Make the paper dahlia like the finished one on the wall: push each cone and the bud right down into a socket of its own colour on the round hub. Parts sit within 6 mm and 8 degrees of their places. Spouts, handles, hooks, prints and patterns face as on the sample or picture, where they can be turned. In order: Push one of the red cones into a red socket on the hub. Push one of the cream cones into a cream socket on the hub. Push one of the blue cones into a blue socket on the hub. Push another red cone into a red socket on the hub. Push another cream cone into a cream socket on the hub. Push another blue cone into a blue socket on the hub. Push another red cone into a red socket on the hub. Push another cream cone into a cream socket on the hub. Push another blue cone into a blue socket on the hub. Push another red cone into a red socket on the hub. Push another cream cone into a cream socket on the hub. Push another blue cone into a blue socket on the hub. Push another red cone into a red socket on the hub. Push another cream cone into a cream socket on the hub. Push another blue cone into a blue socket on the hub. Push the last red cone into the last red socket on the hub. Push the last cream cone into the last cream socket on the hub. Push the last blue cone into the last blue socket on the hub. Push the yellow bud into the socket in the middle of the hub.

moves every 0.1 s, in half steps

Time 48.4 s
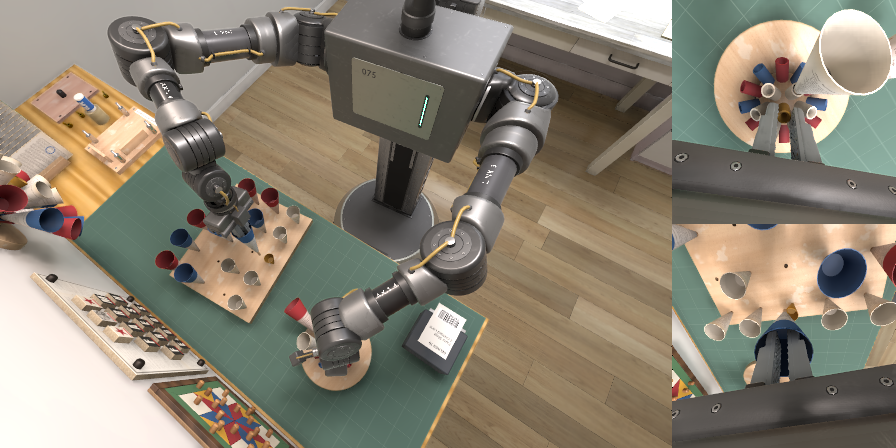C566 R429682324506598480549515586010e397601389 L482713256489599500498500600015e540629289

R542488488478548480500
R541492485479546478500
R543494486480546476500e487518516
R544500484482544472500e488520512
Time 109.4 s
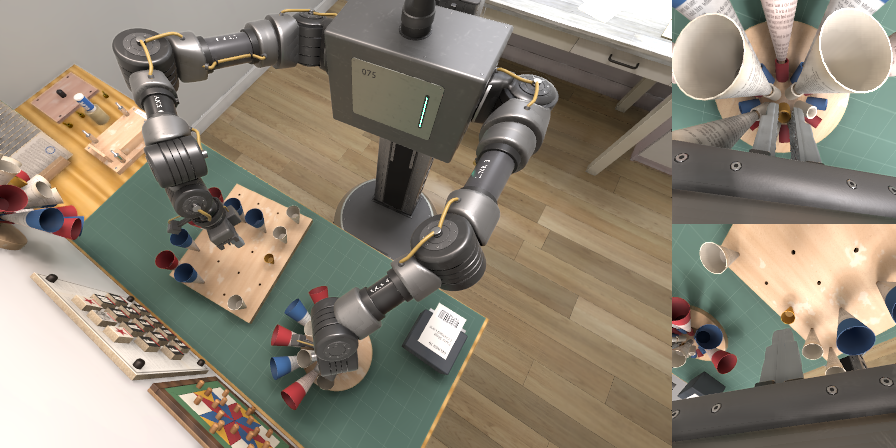C566 R424683321512599489447516583000e398603387 L483713256491599505548500588014e537625291

R455508587507438518500e486464548
R457510593508440517500e487466551
R458512595509444515500
R464518593507456509500
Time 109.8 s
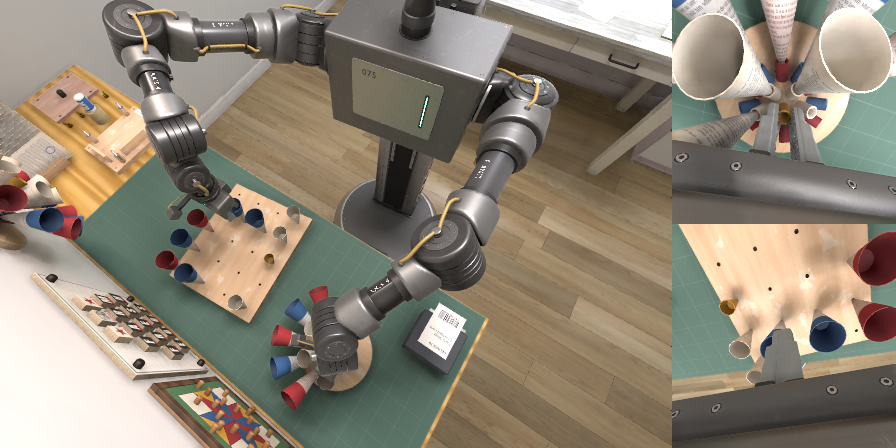C566 R415685341503600497415504552000e394597398 L483713256491599505548500588014e537625291

R470522583507472505500
R482524556504488502500
R493522525502496501500
R500514509
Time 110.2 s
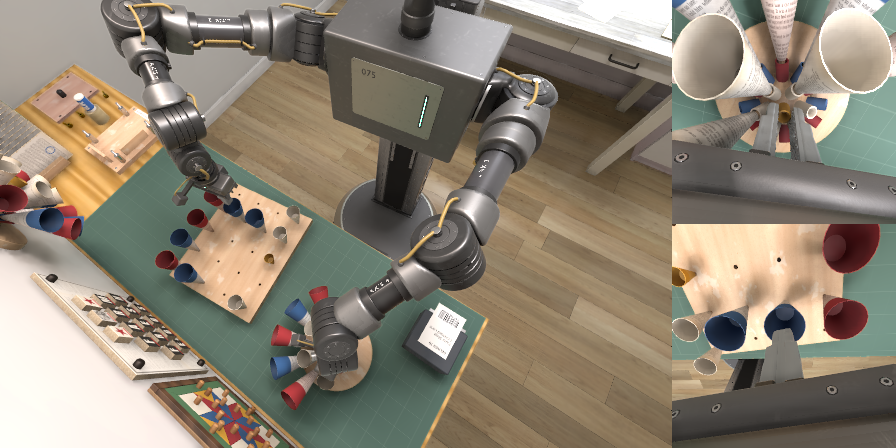C566 R410690354501600500409501540000e390600407 L483713256491599505548500588014e537625291

hold
hold
hold
R498504499 L500494500500498500500
R496510498499500502500 L500488500500494500500
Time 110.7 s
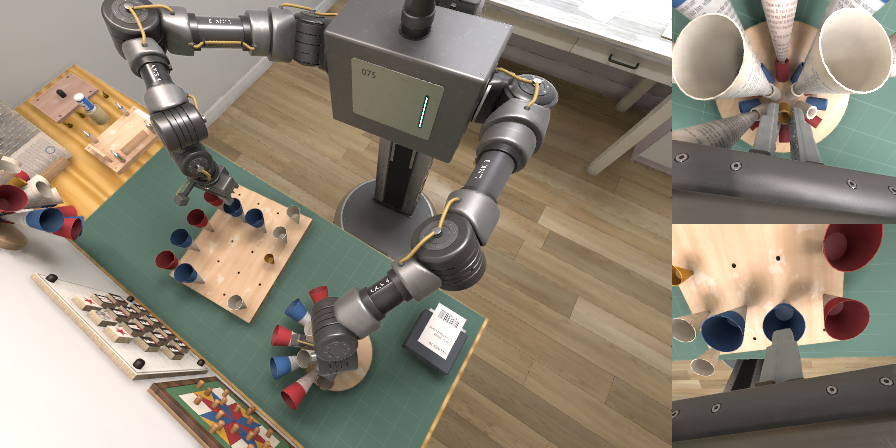C566 R410691354501600500409500540000e390600407 L483713256491599505548500588014e537625291

R498524499 L500488500500484500500
R500536500 L499490502500474500500
R502542501 L499494502499468502504
R500542500 L499496502500466500500
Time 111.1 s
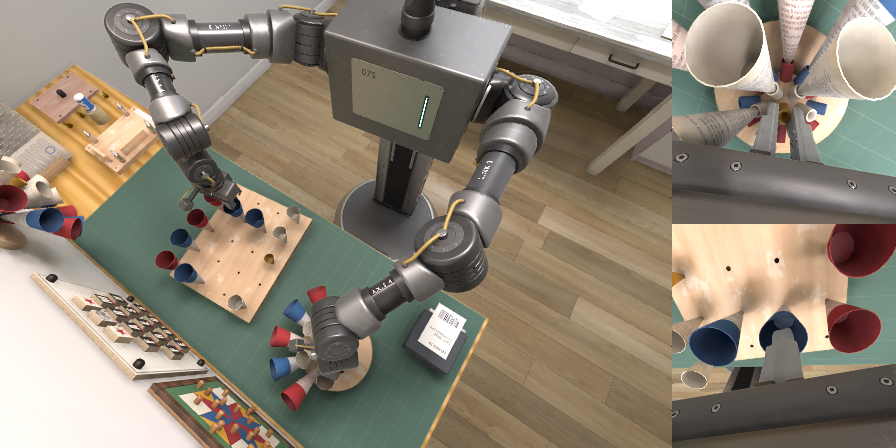C566 R410698353500600500409500540000e389605405 L483712256490599503531500595014e538625290

R501534503e500514491 L499496502500464500500
R501524503500500500511 L498496504500464500500
R502510501 L501496503502470501500
R502504501 L501498503502476501500
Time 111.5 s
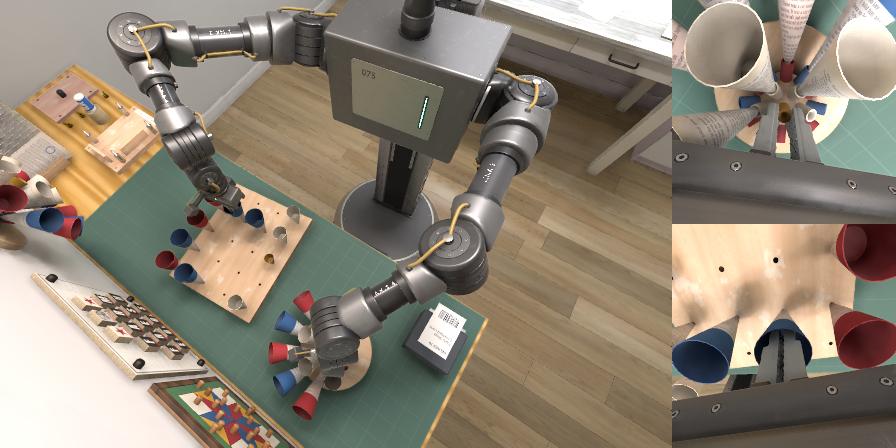C566 R410703353500600500409500540009e389607404 L482712256490600501506500600014e539627289

L500500500499484502500
L499506502
L499504502500498500500
R499498502 L499502502
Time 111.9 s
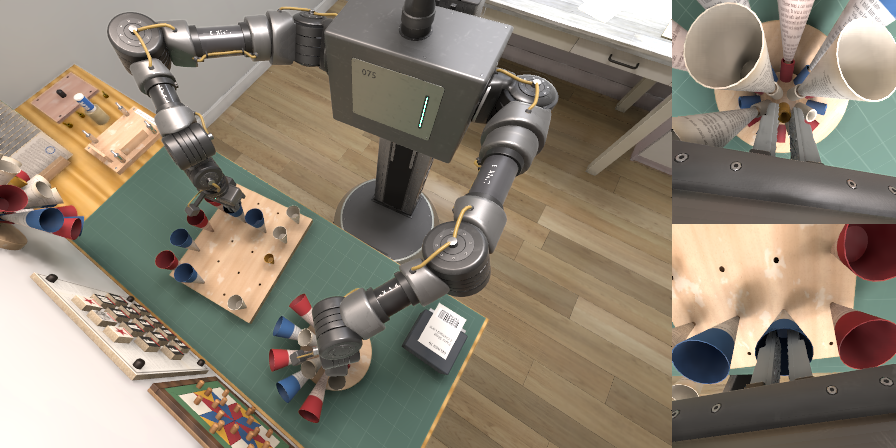C566 R410703353500600500409500540009e389607404 L482713256489599500498500600014e540628288

R497488501
R500470500
R501442498
R502418496496502498500
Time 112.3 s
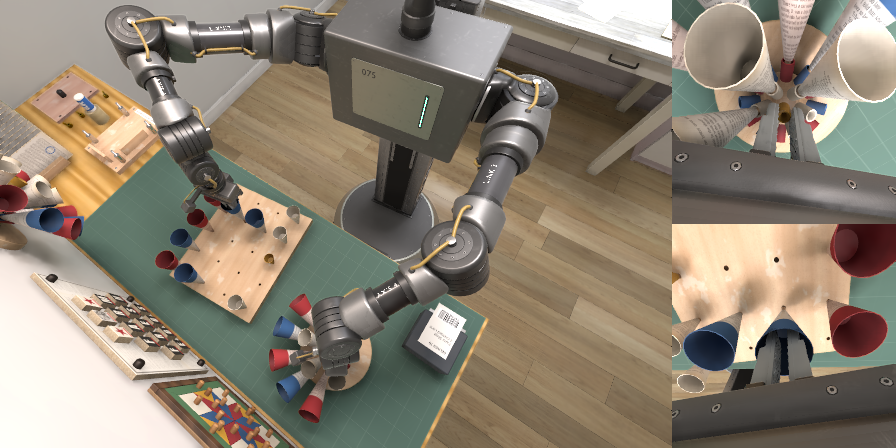C566 R410697353500600500409500540009e389603405 L482713256490599500498500600014e540628289

R504402491490508498500
R508398486485514495500
R518408473478520490500e506460542
R529426458473526486500e502476536
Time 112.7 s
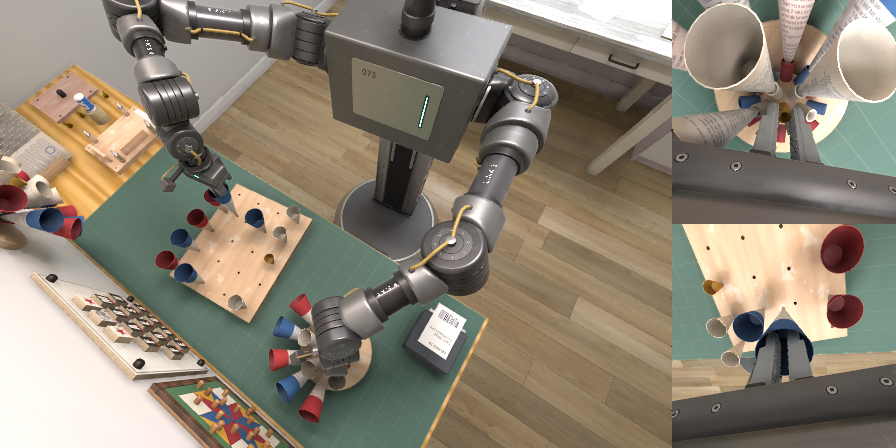C566 R412675350503599488413509549009e390594415 L482713256490599500498500600014e540628289

R538450447471528485500
R548472440470530483500
R555494439471528481500
R561508439469528480500
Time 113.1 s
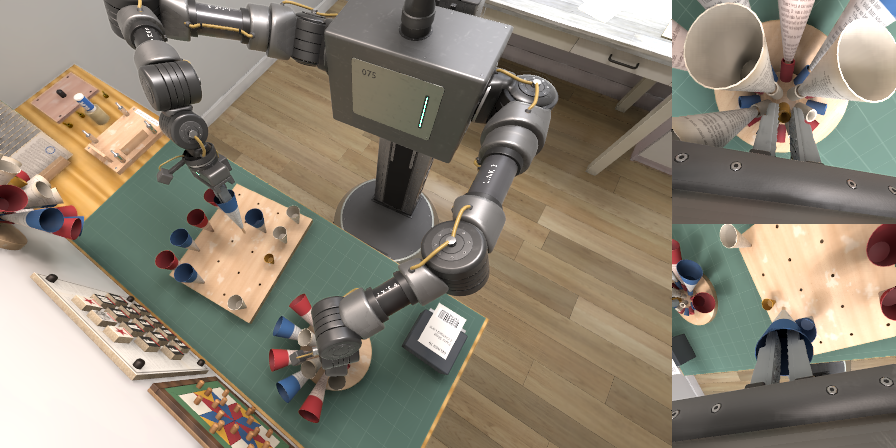C566 R423668337510593465428531562009e389596416 L482713256490599500498500600014e540628289

R566522444470526478500
R567532446471526476500e492542473
R572540446470526474500e494550465
R575546448471524472500e495560456
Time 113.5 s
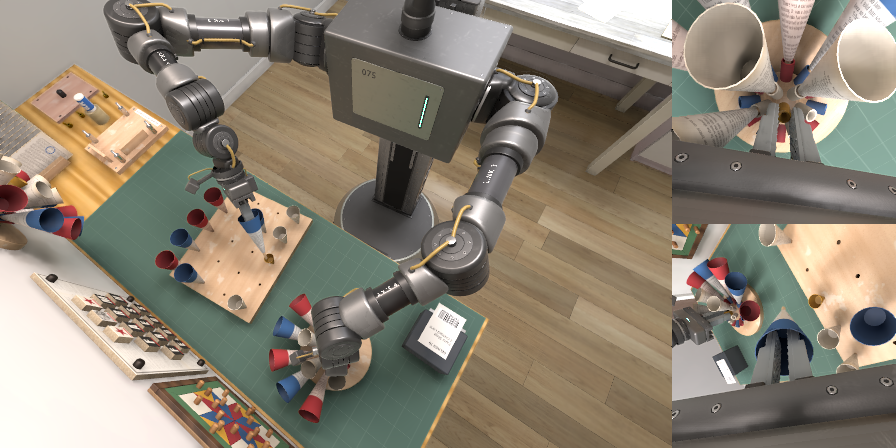C566 R437675325516581443449556565009e387605410 L482713256490599500498500600014e540628289

R576550450473522471500
R577554453473520471500
R577560453473518471500
R575562452475516472500
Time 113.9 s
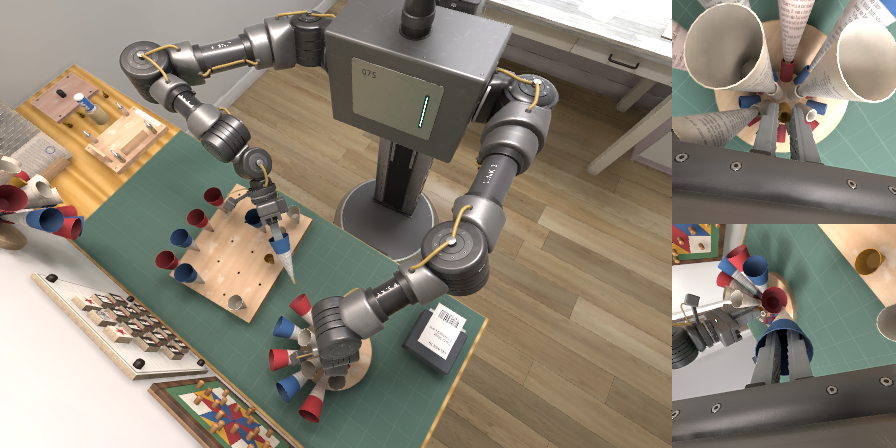C566 R454686314522564426473576558009e387623398 L482713256490599500498500600014e540628289

R571560448478514475500
R566558444484510482500e532612453
R557560433490506487500e541590446
R542552433e541566450
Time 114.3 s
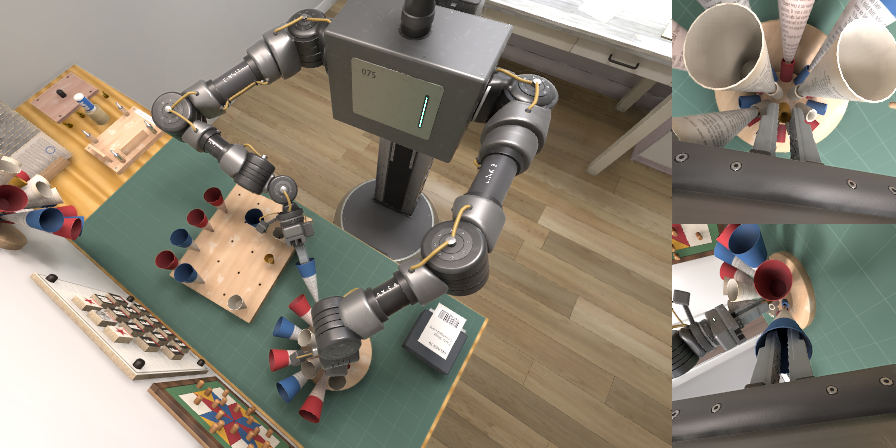C566 R468698301524552418490586551010e394646388 L483713256490599500498500600014e540628289

R525538448496500498500e531540463
R512522468e520520478
R504512486
hold
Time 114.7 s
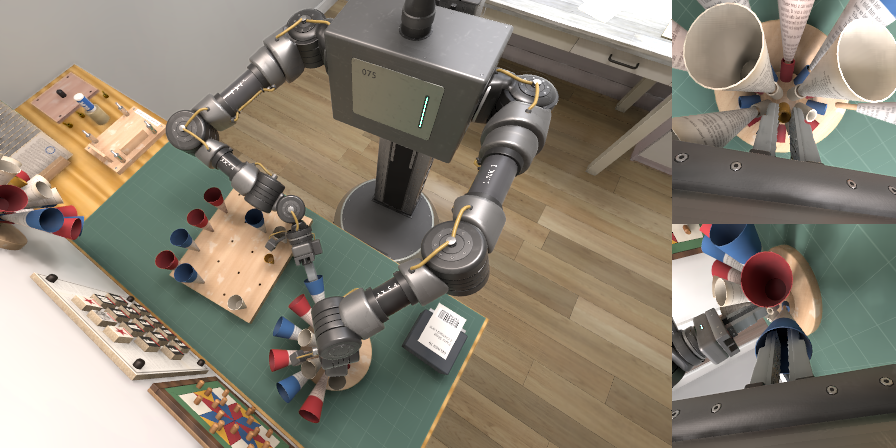C566 R472704293524550417491586549010e399652382 L483713256490599500498500600014e540628289

hold
R500500500
hold
R504500502500502500500
R508500501501506498500
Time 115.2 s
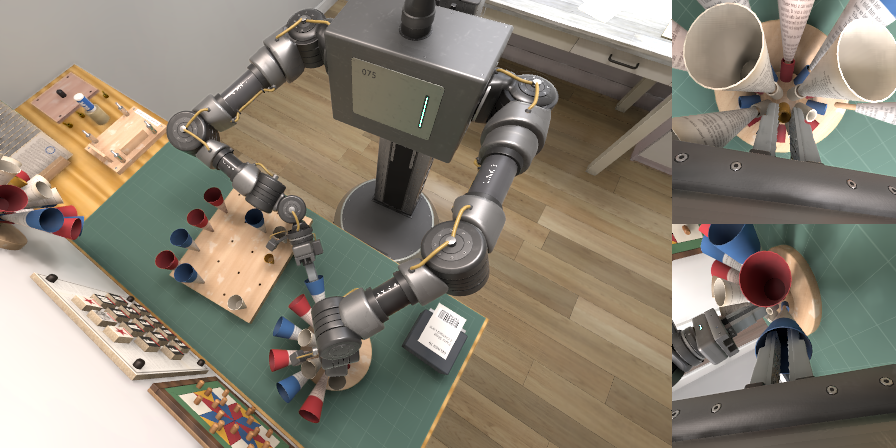C566 R472704293523550417491586550010e399652382 L483713256490599500498500600014e540628289

R514502502499510497500
R519502502500512496500
R519502502500514496500
R517502501500516496500
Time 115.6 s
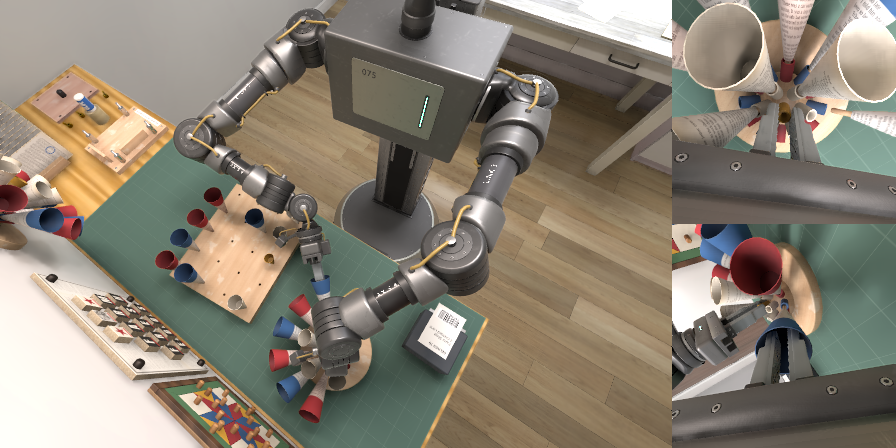C566 R476704294517549415499587550010e402655379 L483713256490599500498500600014e540628289

R511504496500512496500
R506506492501506498500
R503508488
R502508486
